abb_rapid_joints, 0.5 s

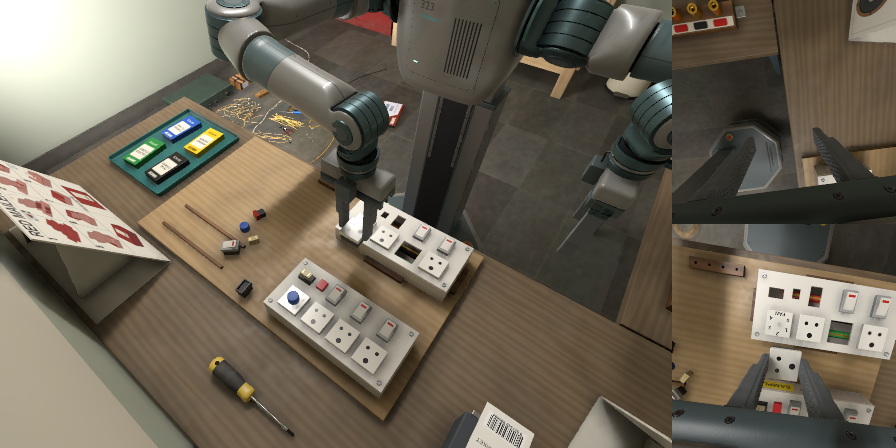R joints 96 8 -95 92 -85 86 -97, 571 64 133, 0 -1 -100, 0 100 -1, 46. L joints 129 85 -120 139 98 -93 -37, 363 417 167, 0 0 -100, 100 0 0, 90. Torso joints 711. Base. Camera 950 320 727, -48 -39 -79, -60 80 -3
T_ROB_R: MoveAbsJ [95.9,8.0,-95.2,92.1,-84.6,85.7,-96.7], vmax, fine, tool0;
T_ROB_R: g_MoveTo 46.5;
T_ROB_L: MoveAbsJ [128.8,85.0,-120.3,138.7,98.2,-93.1,-36.9], vmax, fine, tool0;
T_ROB_L: g_MoveTo 89.8;
Set_torso [710.6];
Set_base [0.0,0.0,0.0];

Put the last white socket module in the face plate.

T_ROB_R: MoveAbsJ [97.0,-0.1,-96.2,90.3,-83.1,83.5,-29.8], vmax, fine, tool0;
T_ROB_R: g_MoveTo 36.6;
T_ROB_L: MoveAbsJ [128.9,84.9,-120.3,138.7,98.3,-93.2,-36.8], vmax, fine, tool0;
Set_base [0.1,-0.1,0.0];
